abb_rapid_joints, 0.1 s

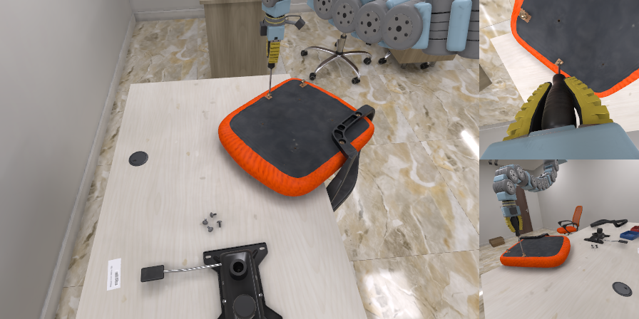R joints -2 22 -4 9 -3 -34 -62, 792 94 251, 0 0 -100, -94 33 0, 17. Torso joints 420. Base. Camera -20 592 854, 57 -25 -78, -43 -90 -2
MoveAbsJ [-2.2,22.0,-4.0,8.8,-3.4,-33.7,-61.9], vmax, fine, tool0;
g_MoveTo 17.5;
Set_torso [420.2];
Set_base [0.0,0.0,0.0];

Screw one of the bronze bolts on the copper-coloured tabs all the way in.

MoveAbsJ [0.9,22.0,-6.2,8.6,-5.1,-33.6,-87.7], vmax, fine, tool0;
g_MoveTo 4.3;
Set_base [0.0,-0.1,0.0];
